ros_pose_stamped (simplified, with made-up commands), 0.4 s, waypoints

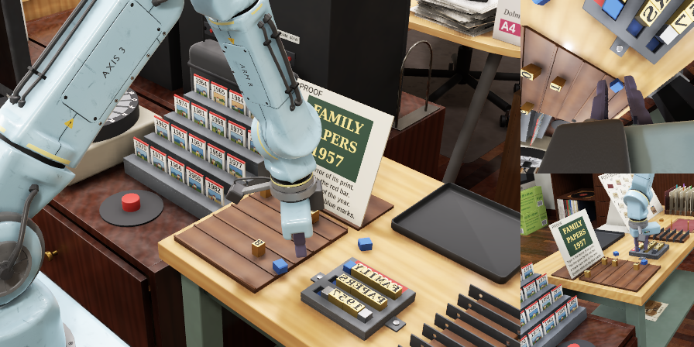R 525 -63 55, 8 -9 -99, -70 -71 0, 23. Base. Camera -195 -706 769, 60 61 -53, 71 -70 -1
pose: {position: {x: 0.5246, y: -0.0634, z: 0.0547}, orientation: {x: 0.924, y: -0.378, z: 0.056, w: 0.025}}
gripper: {position: 0.0226}
base: {forward: 0.0000, left: 0.0000, turn_left: 0.000}

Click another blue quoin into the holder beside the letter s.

pose: {position: {x: 0.5174, y: -0.0507, z: 0.0510}, orientation: {x: 0.791, y: -0.586, z: 0.139, w: 0.105}}
base: {forward: 0.0000, left: 0.0004, turn_left: 0.000}
